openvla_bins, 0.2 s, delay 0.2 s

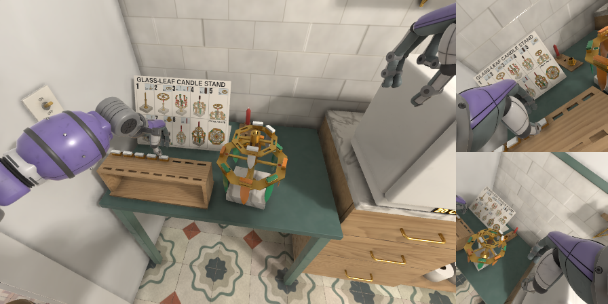R 279 -101 323, 0 71 71, -10 -71 70, 41, tips 15 19 124, 23 75 125, 7 75 126, -10 40 66. L -216 -14 673, 0 70 71, -15 70 -69, 27, tips 15 -26 124, 24 -68 126, 7 -68 125, -10 -40 66. Base. Camera 1400, 0 -70 -71

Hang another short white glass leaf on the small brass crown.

128 128 128 128 128 128 109 128 128 128 128 128 128 128 128 128 128 128 128 128 135 136 128 128 128 72 128 128 128 128 128 128 128 128 128 128 128 128 128 128 128
